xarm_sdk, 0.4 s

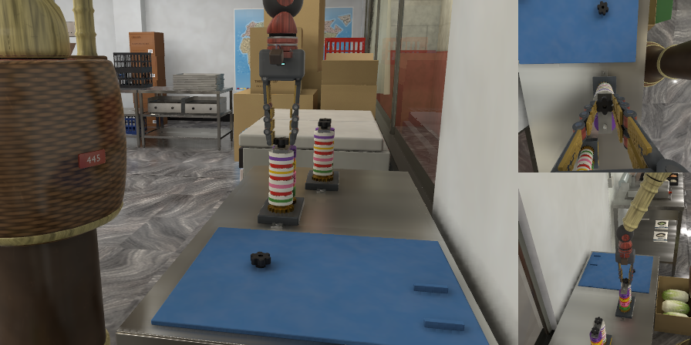R 450 304 191, 0 0 -100, -92 -39 0, 32. Base. Camera 935 -570 361, -51 82 -25, 85 53 0
arm.set_servo_cartesian([449.7, 303.7, 190.8, -179.9, -0.1, -66.8])
arm.set_gripper_position(209)
base.move(0.0, 0.0, 0.0)

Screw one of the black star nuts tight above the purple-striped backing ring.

arm.set_servo_cartesian([450.1, 304.2, 191.1, -180.0, -0.2, -114.9])
arm.set_gripper_position(4)
